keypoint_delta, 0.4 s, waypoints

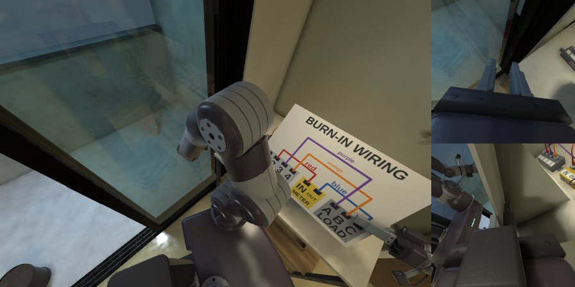R 447 517 105, -69 20 70, 68 49 54, 7. L -70 529 441, 5 66 75, 100 1 -7, 28. Base. Head 70 52. Camera 747, 0 79 61, 100 0 0

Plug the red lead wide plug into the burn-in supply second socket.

R501564523499500496488493490 L500500500500500499500500499 B500500500 E500500
